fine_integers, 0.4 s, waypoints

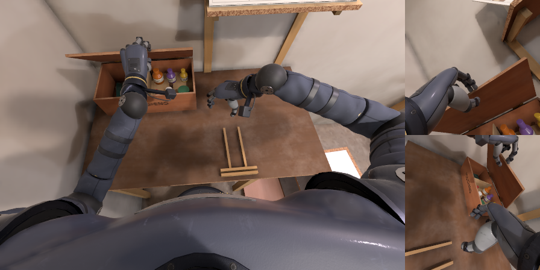R 431 -110 179, 1 0 -100, 59 81 1, 70, tips 15 5 124, 24 89 125, 6 89 125, -10 40 66, -21 39 60. L 600 132 294, 84 -3 -54, -54 2 -84, 19, tips 16 -28 124, 23 -61 124, 7 -62 124, -10 -40 66, -22 -39 59. Base. Head -6 66. Camera 101 -6 693, 41 -4 -91, -10 -100 0
43143,-11012,17941,9636,29795,66,6964,1492,453,12424,2391,8901,12541,630,8931,12522,-1012,3990,6598,-2102,3873,5991,60008,13203,29418,-15899,16538,-9013,1881,1550,-2781,12435,2320,-6078,12438,653,-6246,12412,-970,-4009,6569,-2155,-3893,5926,0,0,0,-999,11487

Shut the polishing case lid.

43657,-11036,17705,9653,29845,40,6979,1497,453,12425,2388,8921,12540,627,8951,12524,-1017,3989,6582,-2070,3867,6000,60898,13287,27767,-16104,16617,-8843,2231,1525,-2909,12375,2405,-6595,12522,687,-6485,12499,-973,-4001,6570,-2105,-3894,5907,53,0,-9,-1000,11486
